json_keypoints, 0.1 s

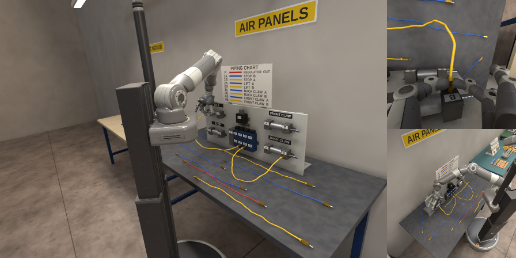R 214 718 274, -19 18 -97, -60 76 26, 5, tips 0 -17 158, 30 94 176, 0 11 161, -30 105 172. Base. Camera 197 -926 701, -5 95 -31, 99 2 -10
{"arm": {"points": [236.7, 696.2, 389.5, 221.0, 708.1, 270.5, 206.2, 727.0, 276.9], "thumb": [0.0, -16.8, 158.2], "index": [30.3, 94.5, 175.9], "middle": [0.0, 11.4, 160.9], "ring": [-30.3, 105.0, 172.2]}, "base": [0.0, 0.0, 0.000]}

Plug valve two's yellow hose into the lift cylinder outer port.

{"arm": {"points": [238.8, 697.5, 389.2, 223.9, 709.3, 270.0, 208.3, 729.3, 276.8], "thumb": [0.0, -18.8, 158.2], "index": [30.3, 95.2, 176.0], "middle": [0.0, 12.4, 160.9], "ring": [-30.3, 106.5, 171.9]}, "base": [0.3, 0.0, -0.001]}
